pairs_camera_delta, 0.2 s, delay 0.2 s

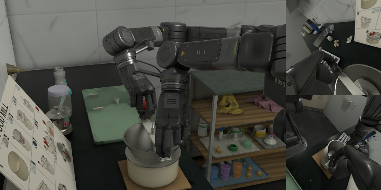R 2 51 949, 1 91 41, 58 33 -75, 18, tips 15 30 124, 24 63 125, 6 63 125, -10 40 62, -21 40 56. L 52 128 776, 1 91 41, 14 -41 90, 19, tips 16 -30 124, 24 -63 125, 6 -63 124, -10 -40 63, -21 -39 57. Base. Camera 589, -1 -91 -41

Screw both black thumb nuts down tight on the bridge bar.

R: position x=+0 y=+0 z=+1 rotation rx=+0.6 ry=+42.0 rz=+19.3 grip=-15 thumb thumb_x=+1 thumb_y=+11 thumb_z=-3 index index_x=-1 index_y=-6 index_z=-2 middle middle_x=+0 middle_y=-6 middle_z=-2 ring ring_x=+0 ring_y=+1 ring_z=-4 little little_x=+0 little_y=+1 little_z=-3 | L: position x=+0 y=-1 z=-1 rotation rx=+0.4 ry=+41.8 rz=+18.6 grip=-15 thumb thumb_x=-1 thumb_y=-11 thumb_z=-3 index index_x=-1 index_y=+7 index_z=-2 middle middle_x=+0 middle_y=+4 middle_z=-1 ring ring_x=+0 ring_y=+0 ring_z=-4 little little_x=+0 little_y=-1 little_z=-3 | base forward=+0 left=+0 turn_left=+0.0
